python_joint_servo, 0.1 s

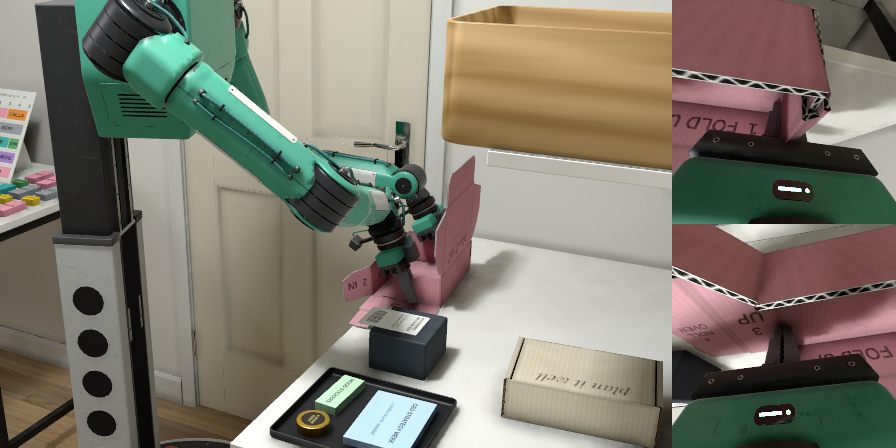R joints 51 2 -100 73 29 -76 105, 526 75 18, 39 -11 -91, 28 96 1, 2. L joints 10 25 -20 86 27 -55 -2, 608 291 22, 51 -14 -85, 31 95 2, 10. Torso joints 830. Base. Camera 546 -1505 749, -11 93 -34, 99 12 1
right.servo_j([0.891, 0.028, -1.738, 1.277, 0.512, -1.319, 1.831])
right.gripper.move(0.002)
left.servo_j([0.167, 0.440, -0.346, 1.494, 0.471, -0.965, -0.040])
left.gripper.move(0.010)
torso.move(0.830)
base.move(0.000, 0.000, 0.000)

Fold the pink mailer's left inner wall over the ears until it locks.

right.servo_j([0.880, 0.030, -1.747, 1.255, 0.506, -1.302, 1.831])
right.gripper.move(0.001)
left.servo_j([0.169, 0.441, -0.346, 1.496, 0.470, -0.966, -0.039])
left.gripper.move(0.008)
torso.move(0.827)
